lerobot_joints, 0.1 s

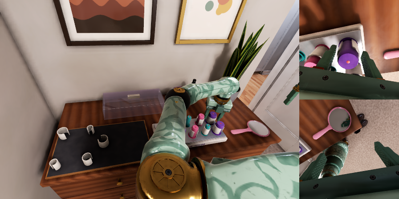R joints 100 55 -76 87 -141 139 160, 495 -356 250, 0 0 -100, 0 -100 0, 110. L joints 87 -3 -89 57 116 -105 87, 527 -36 72, 0 0 -100, -11 -99 0, 57. Torso joints 389. Base. Camera -56 275 638, 77 4 -64, 10 -99 6
{"right_j1.pos": 100.1, "right_j2.pos": 54.9, "right_j3.pos": -75.8, "right_j4.pos": 87.4, "right_j5.pos": -141.2, "right_j6.pos": 139.5, "right_j7.pos": 159.7, "right_grip.pos": 100, "left_j1.pos": 87.2, "left_j2.pos": -2.6, "left_j3.pos": -89.0, "left_j4.pos": 57.2, "left_j5.pos": 116.1, "left_j6.pos": -105.3, "left_j7.pos": 86.9, "left_grip.pos": 52, "t1.pos": 389.4, "forward.pos": 0.0, "left.pos": 0.0, "turn_left.pos": 0.0}

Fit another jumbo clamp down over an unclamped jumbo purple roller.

{"right_j1.pos": 100.0, "right_j2.pos": 54.9, "right_j3.pos": -75.8, "right_j4.pos": 87.5, "right_j5.pos": -141.1, "right_j6.pos": 139.4, "right_j7.pos": 159.8, "right_grip.pos": 100, "left_j1.pos": 88.3, "left_j2.pos": -2.2, "left_j3.pos": -88.6, "left_j4.pos": 57.9, "left_j5.pos": 117.5, "left_j6.pos": -106.6, "left_j7.pos": 87.8, "left_grip.pos": 52, "t1.pos": 389.6, "forward.pos": 0.1, "left.pos": 0.2, "turn_left.pos": 0.0}
